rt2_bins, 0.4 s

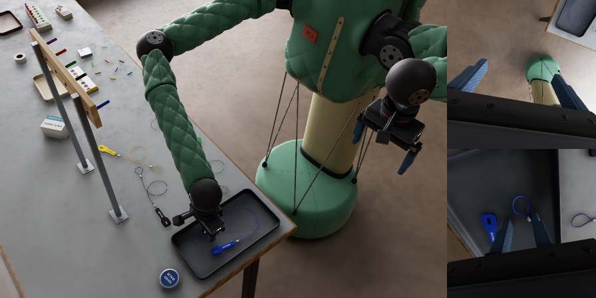R 811 162 822, 0 0 -100, -11 -99 0, 33. L 537 449 1231, 0 0 -100, 0 -100 0, 110. Camera 1201 650 1967, -44 -47 -77, -73 68 0

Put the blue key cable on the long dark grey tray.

0 121 129 170 128 129 128 153 128 128 128 128 128 128 0
